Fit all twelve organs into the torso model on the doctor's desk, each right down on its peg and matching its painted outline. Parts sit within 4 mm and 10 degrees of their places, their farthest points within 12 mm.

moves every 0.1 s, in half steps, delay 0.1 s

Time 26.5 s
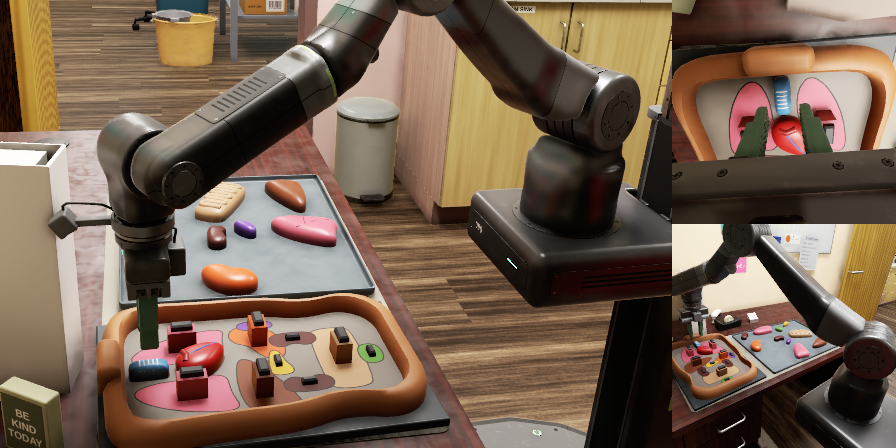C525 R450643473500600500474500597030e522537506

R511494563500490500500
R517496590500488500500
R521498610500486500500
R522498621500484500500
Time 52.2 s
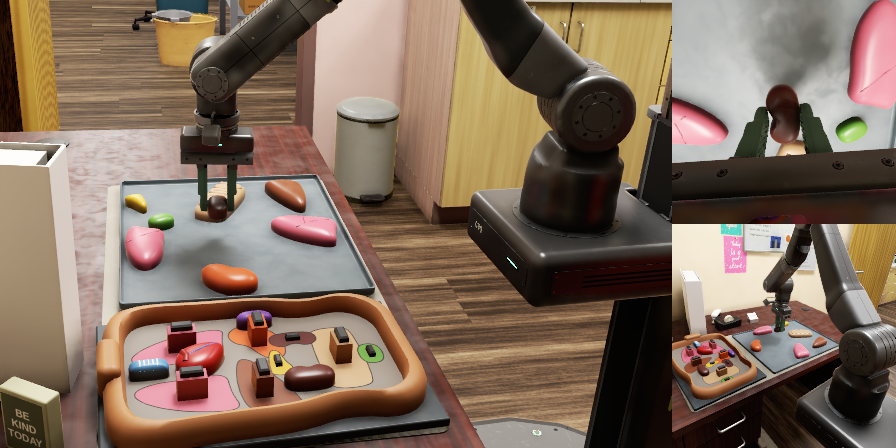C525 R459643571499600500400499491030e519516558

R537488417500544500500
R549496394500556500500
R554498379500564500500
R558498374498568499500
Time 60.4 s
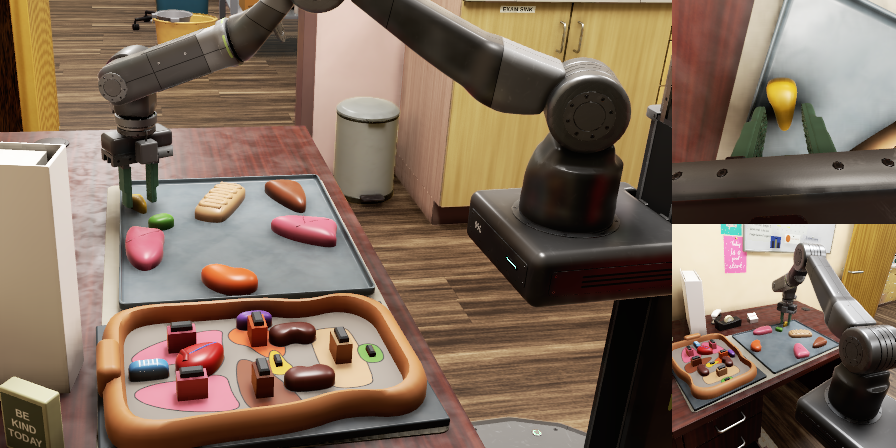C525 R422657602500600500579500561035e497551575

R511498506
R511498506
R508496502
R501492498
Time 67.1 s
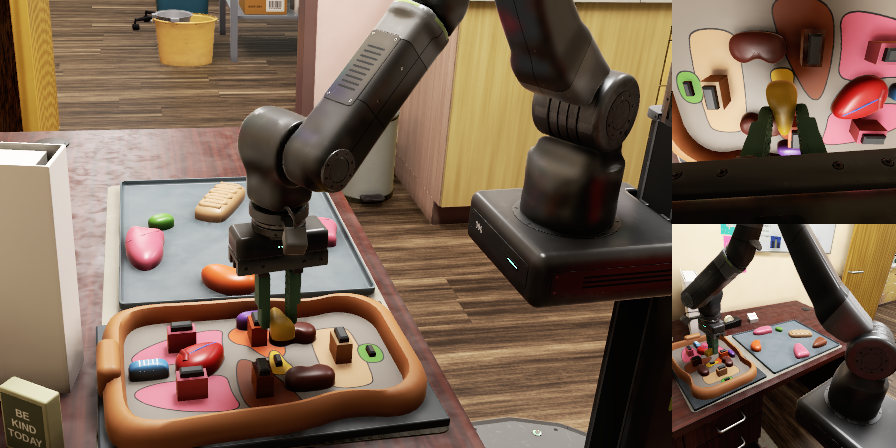C525 R488643483501600500406501466023e541514511

R503516503
R501524503
R501528503
R501530503
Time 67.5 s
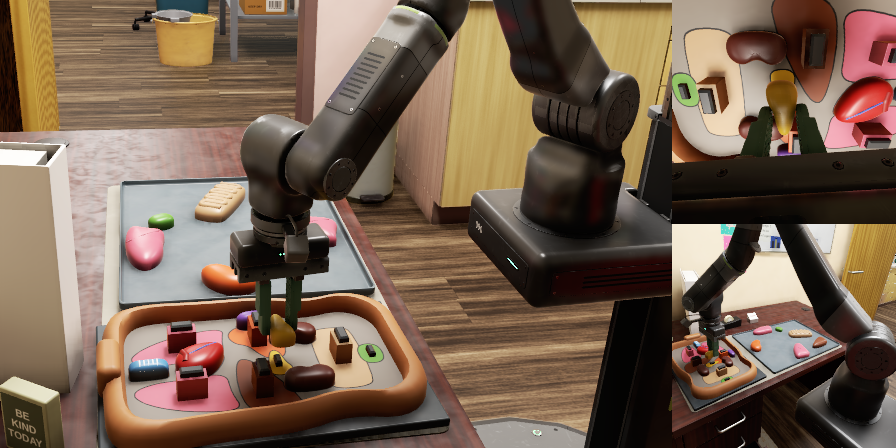C525 R488646484500600500406500466023e540516510

R501526503497500501500
R502522501
R502520501
R501518503
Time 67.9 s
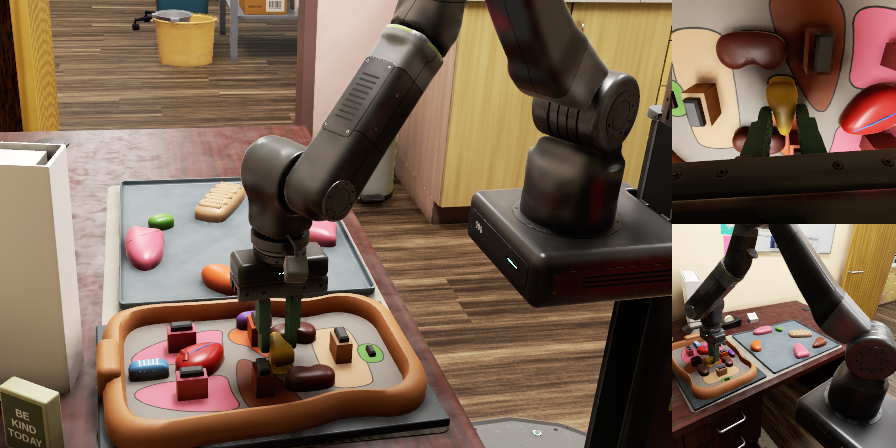C525 R488653484500600499406500466023e538519507

R499516502
R501516503
R501516503
R501518503
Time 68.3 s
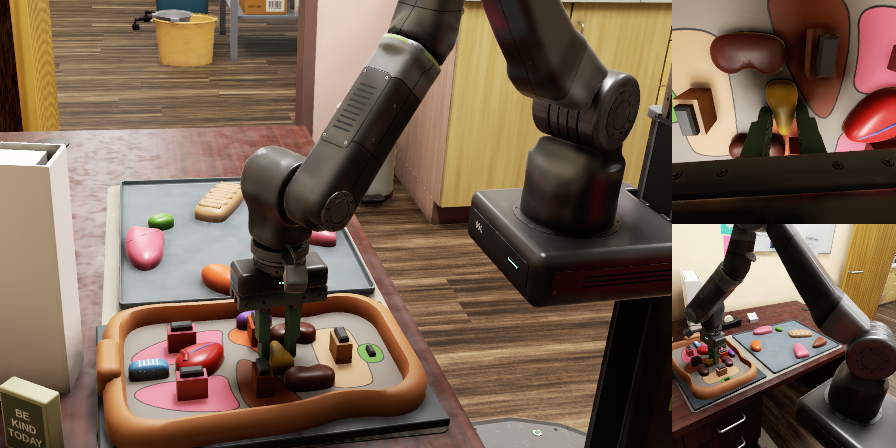C525 R488655483500600499406499466023e536521506

hold
hold
hold
R501508503
R501502503500500500511
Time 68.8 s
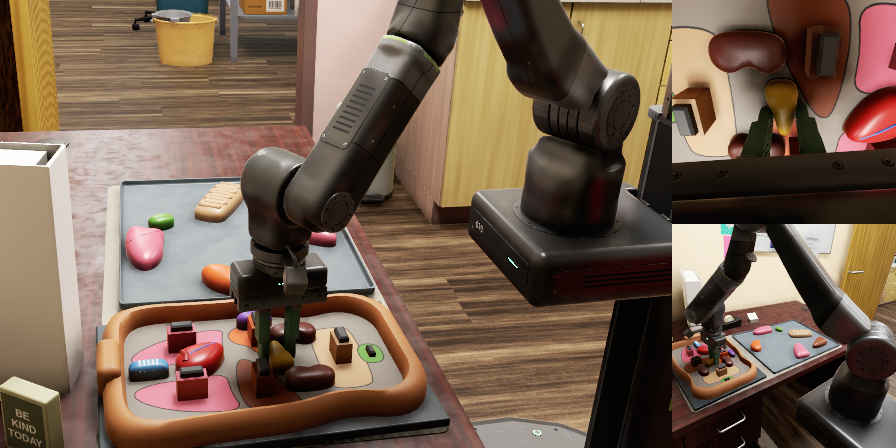C525 R488656484500600499406499466022e536521506

hold
R501500503
hold
hold
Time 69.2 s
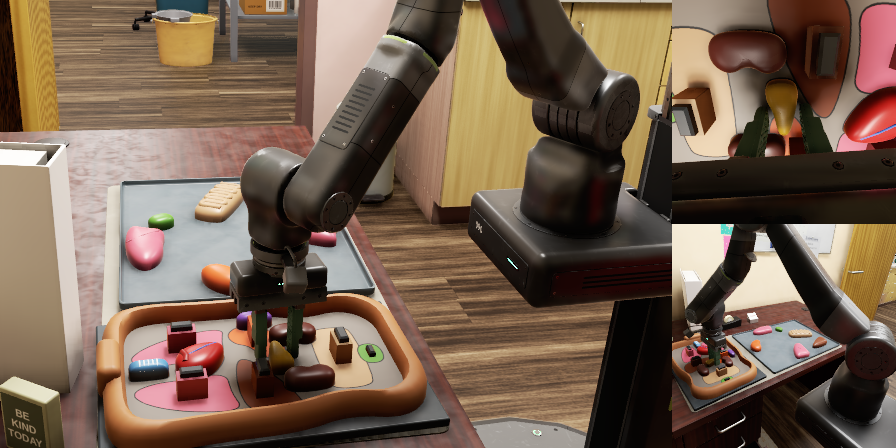C525 R488656484500600499406499467033e536521507

hold
R501494503
R501482503
R502470501
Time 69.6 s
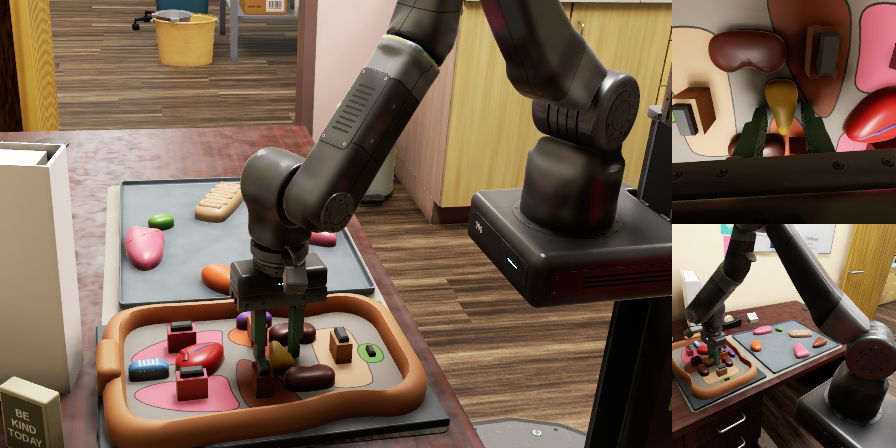C525 R488655484500600499406499466033e536521507

R504464495
R506466489502500501500
R505478491
hold
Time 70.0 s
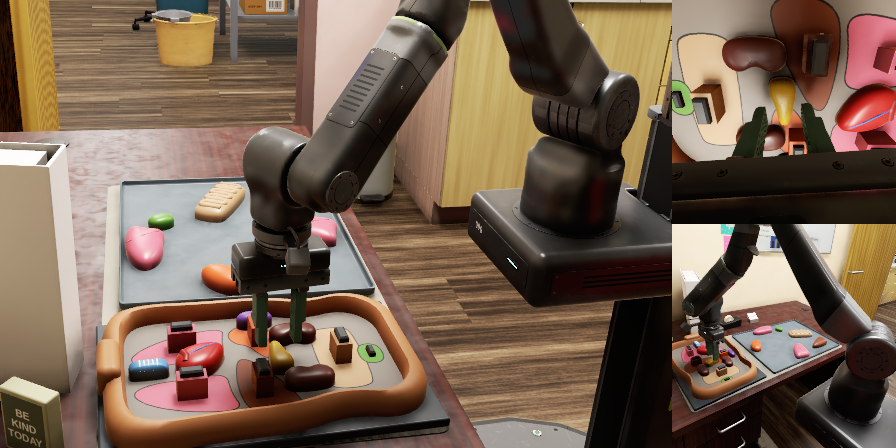C525 R488648482499600500406499466033e539517508

hold
R501498503500500500466
R501498503
hold
hold
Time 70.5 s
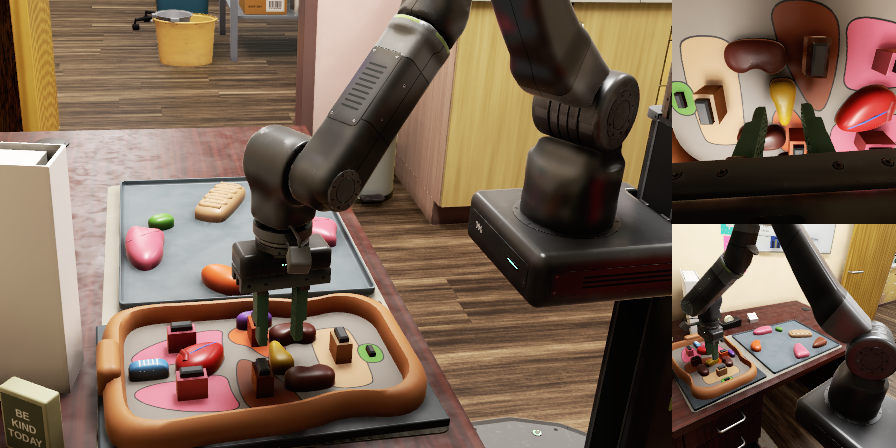C525 R488648482499600500406499466023e540517508

hold
hold
R501500503
R502508501
R502516501
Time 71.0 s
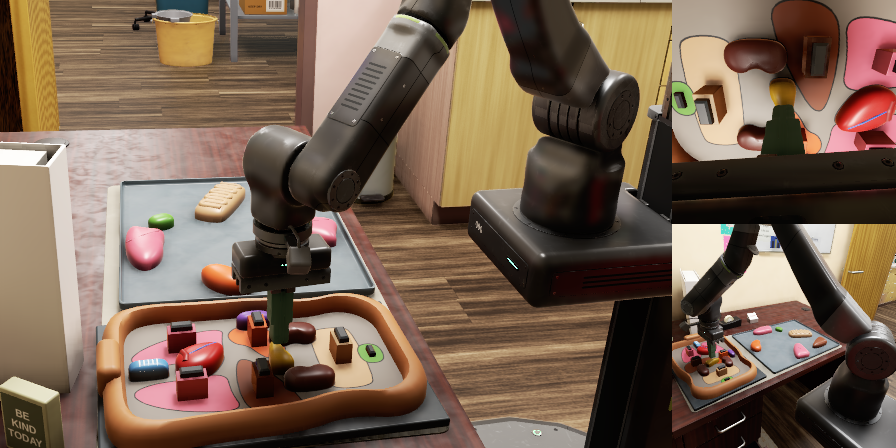C525 R488648482499600500406499466000e540517508

R499520502
R499520502
R501520503
R501530503
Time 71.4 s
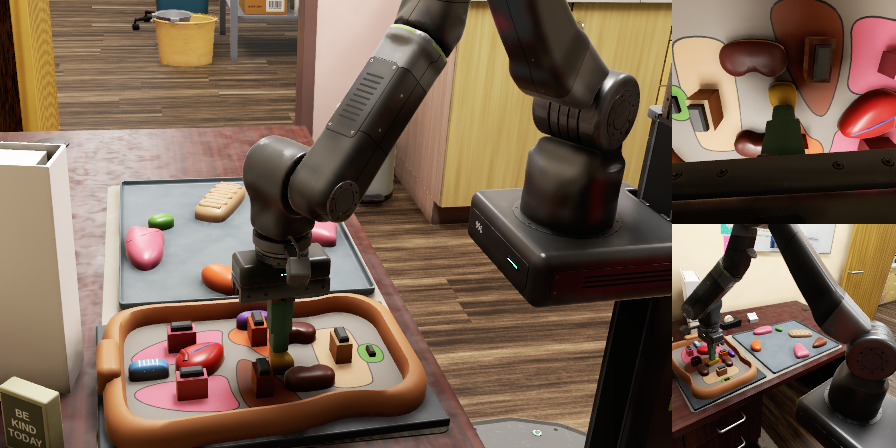C525 R488651482499600500406499466000e538519507

hold
R501530503
hold
hold
R501506503
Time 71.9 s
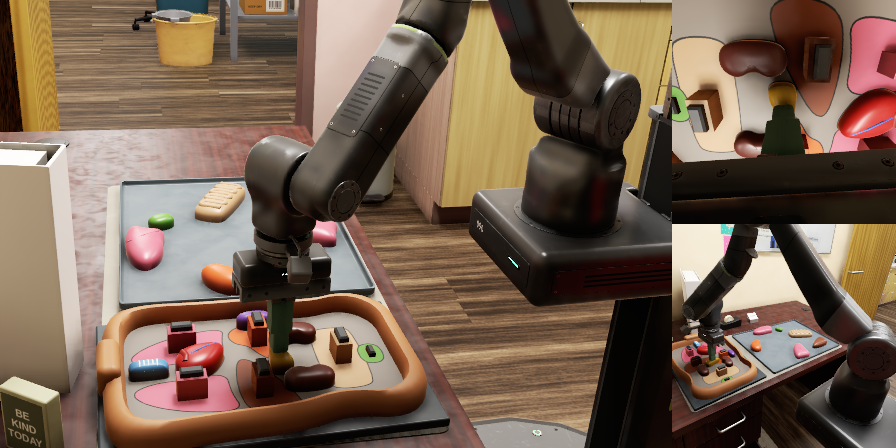C525 R488651482499600499406498466000e538519507

R501480503500500500500
R503456505
R502442507499502502540
R495460515500510500540
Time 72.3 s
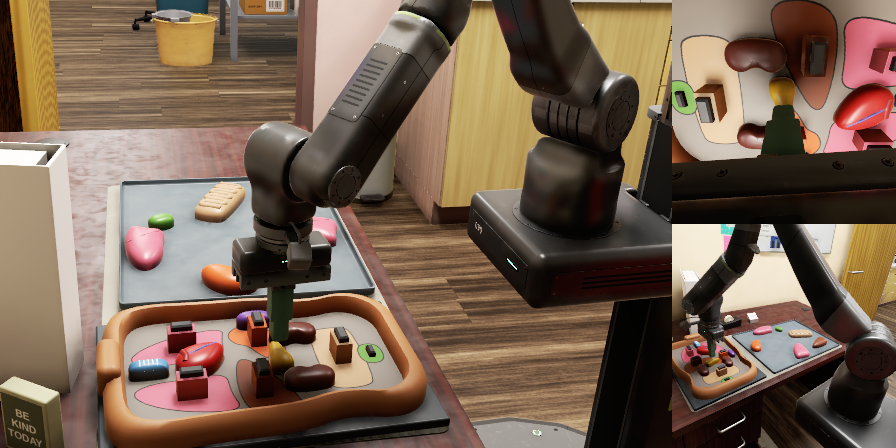C525 R488646482499600499406498467000e540516509

R488482530500522500540
R473496552500540500540
R463498576500558500540
R452498596500572500540
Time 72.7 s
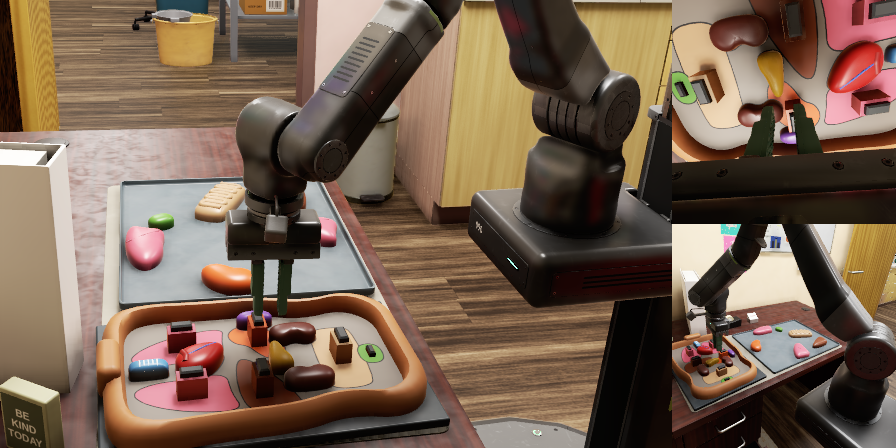C525 R484642490498600499401498489029e540513514

R447498605500582500522
R443500610500586500500
R443500612500588500500
R443498612500588500500
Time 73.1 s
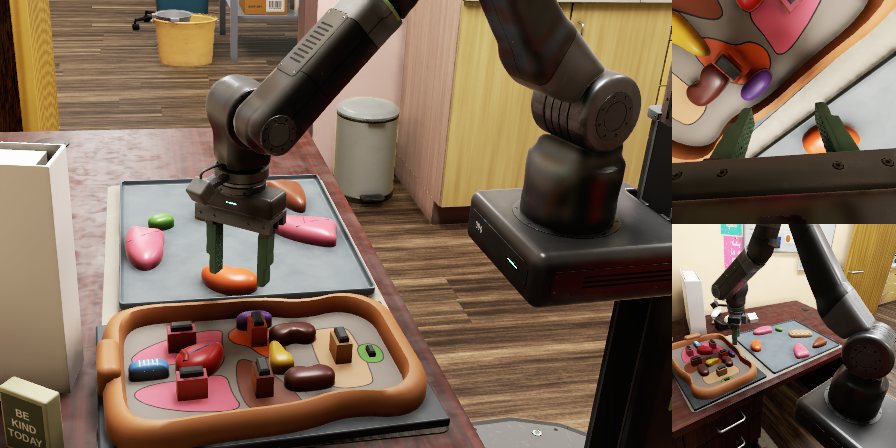C525 R472642513499600500413499549061e532513525

R443498612500586500500
R443498612500586500500
R443500610500588500500
R443500610500588500500
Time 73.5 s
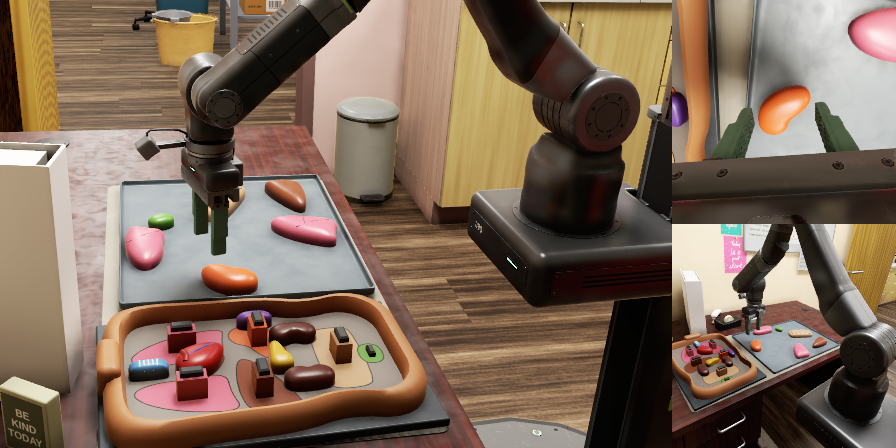C525 R459642538499600500462500593061e524515538

R443500610500586500500
R443502610500586500500
R443506610500586500500
R447518607500584500500
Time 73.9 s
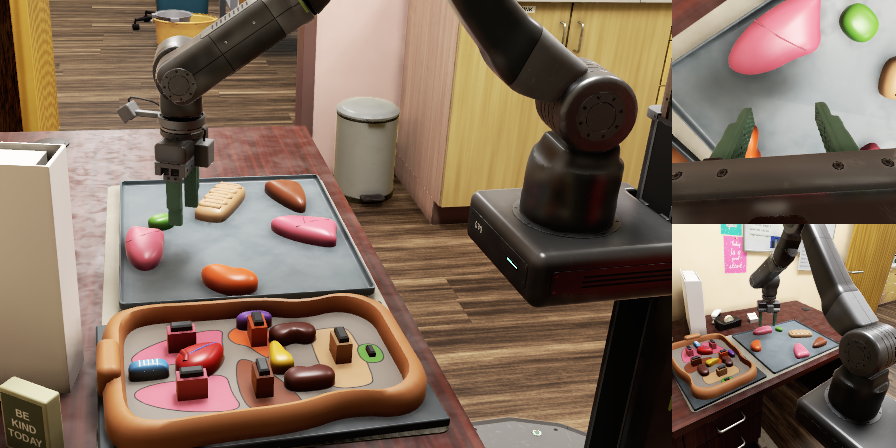C525 R446643562500600500527500596061e516521551

R449528599500578500500
R458532579500564500500
R471530558502548501500
R485520535501530503500
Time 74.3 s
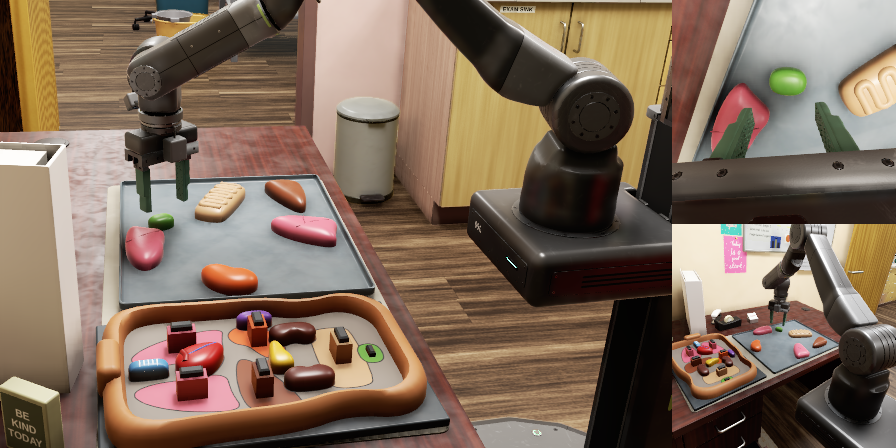C525 R435649582501600499573500569061e507531563

R493510517499514502500
hold
R501500498502500501500
hold
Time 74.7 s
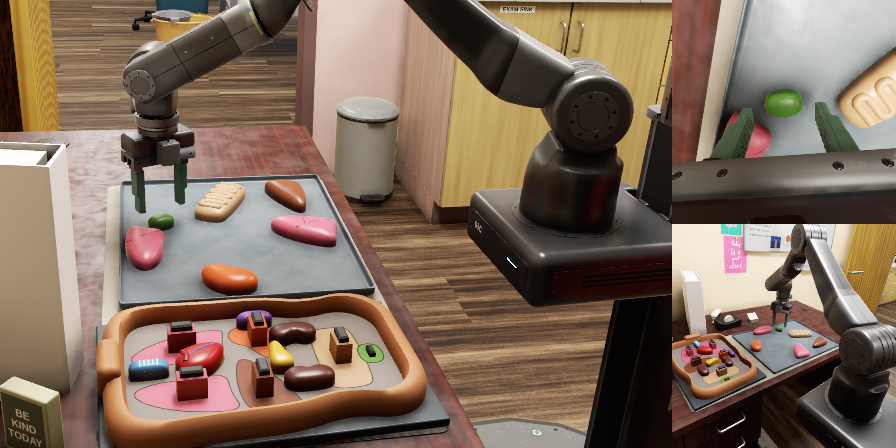C525 R434651585500600499579500561061e504535566

R503498499
hold
hold
R503498497
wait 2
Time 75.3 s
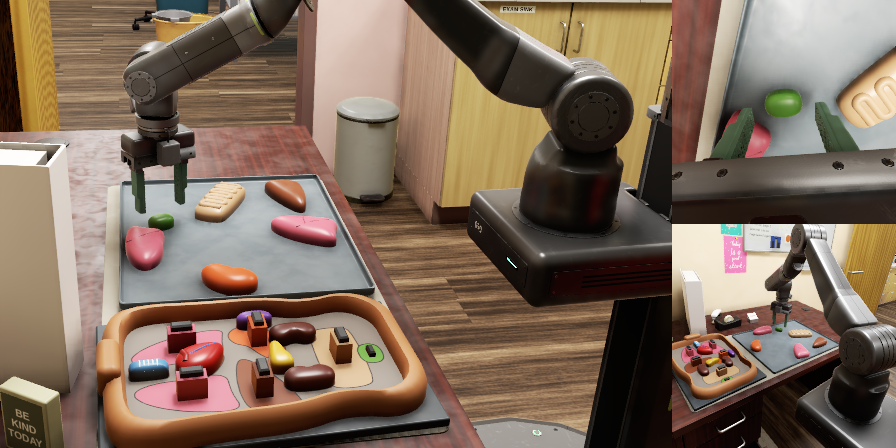C525 R434651585500600500579500561061e504535566

R501498498
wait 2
R503510499
R503524499
R501530498
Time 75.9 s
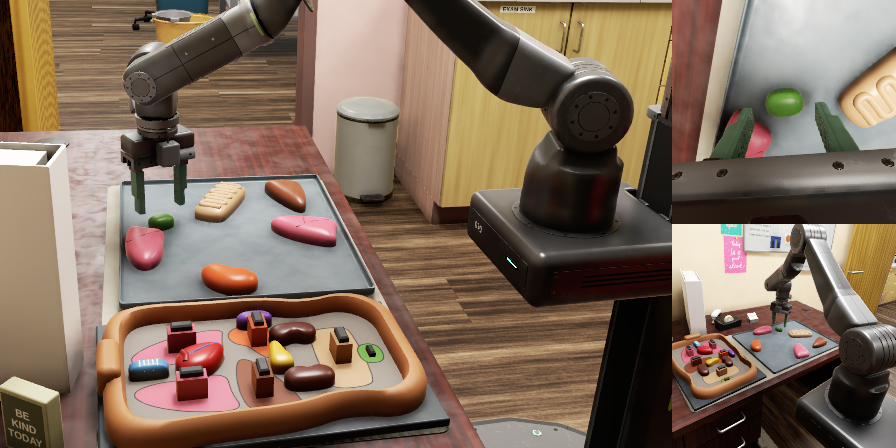C525 R434652585500600500579500561061e504536566

R501528498
R503518499
R502510501
R502504501
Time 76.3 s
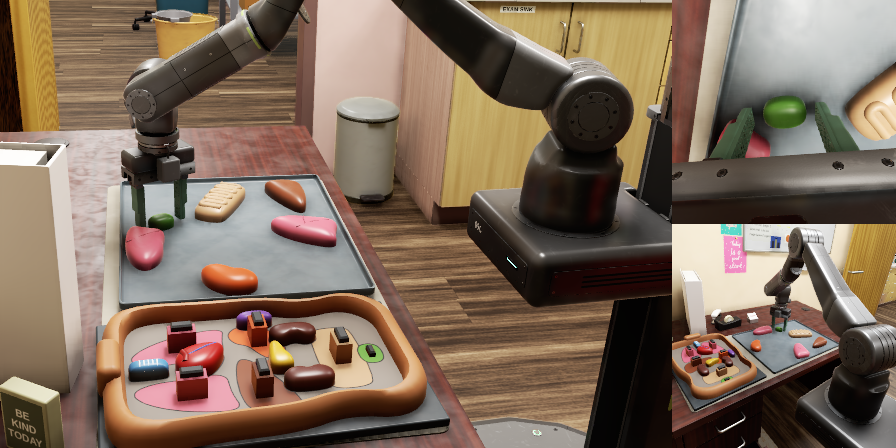C525 R434658585500600500579500561061e502539566

hold
hold
R503498499500500500460
R503498499500500500460
R501498498500500500460
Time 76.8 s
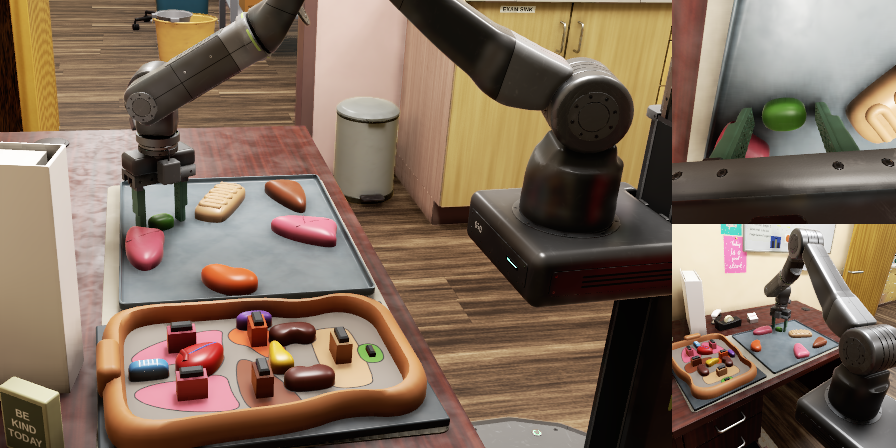C525 R434659585500600500579500561061e502540566

R501498498500500500460
R503498499500500500490
R502498501500500500490
R502498501500500500490
hold
